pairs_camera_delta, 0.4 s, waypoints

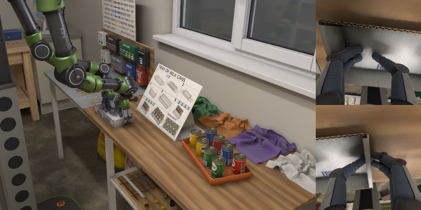R -180 88 1774, 1 92 39, 56 32 -77, 10, tips 0 -14 142, 12 13 145, -12 13 145. L -278 35 1904, -3 89 45, 57 38 -73, 20, tips 0 17 142, 12 -20 145, -12 -21 145. Base. Camera 1638, 1 -91 -41

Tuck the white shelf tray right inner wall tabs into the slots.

R: position x=+3 y=-32 z=-16 rotation rx=+1.6 ry=-0.5 rz=+1.2 grip=+18 thumb thumb_x=+0 thumb_y=-9 thumb_z=+3 index index_x=+0 index_y=+9 index_z=+2 middle middle_x=+0 middle_y=+9 middle_z=+2 | L: position x=-7 y=+16 z=+5 rotation rx=-0.3 ry=-0.2 rz=+0.6 grip=+1 thumb thumb_x=+0 thumb_y=+3 thumb_z=+2 index index_x=+0 index_y=+0 index_z=+1 middle middle_x=+0 middle_y=+2 middle_z=+1 | base forward=+0 left=+0 turn_left=+0.0
